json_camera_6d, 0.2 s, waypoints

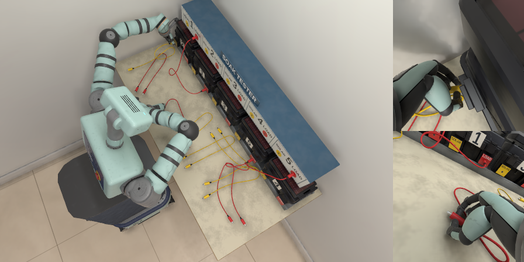R -207 -120 1410, -13 6 99, 94 -30 14, 2, tips 17 28 90, 18 47 91, 5 38 53. L -130 -513 1518, 54 55 64, 51 39 -77, 0, tips 6 -31 89, 15 -47 92, 6 -38 52. Base. Camera 1265, 2 -38 -93
{"right": {"position": [-0.207, -0.120, 1.410], "rotation": [-0.302, -0.953, 0.016, 0.944, -0.297, 0.140], "gripper": 0.002, "thumb": [0.017, 0.028, 0.090], "index": [0.018, 0.047, 0.091], "middle": [0.005, 0.038, 0.053]}, "left": {"position": [-0.130, -0.513, 1.518], "rotation": [0.672, -0.738, 0.067, 0.508, 0.393, -0.766], "gripper": 0.000, "thumb": [0.006, -0.031, 0.089], "index": [0.015, -0.047, 0.092], "middle": [0.006, -0.038, 0.052]}, "base": [0.000, 0.000, 0.000]}

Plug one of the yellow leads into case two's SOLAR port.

{"right": {"position": [-0.205, -0.121, 1.411], "rotation": [-0.301, -0.953, 0.015, 0.944, -0.296, 0.142], "gripper": 0.000, "thumb": [0.018, 0.038, 0.086], "index": [0.018, 0.038, 0.085], "middle": [0.005, 0.038, 0.053]}, "left": {"position": [-0.132, -0.512, 1.516], "rotation": [0.677, -0.733, 0.064, 0.503, 0.397, -0.767], "gripper": 0.000, "thumb": [0.018, -0.051, 0.075], "index": [0.021, -0.026, 0.074], "middle": [0.006, -0.038, 0.052]}, "base": [0.000, 0.000, 0.000]}
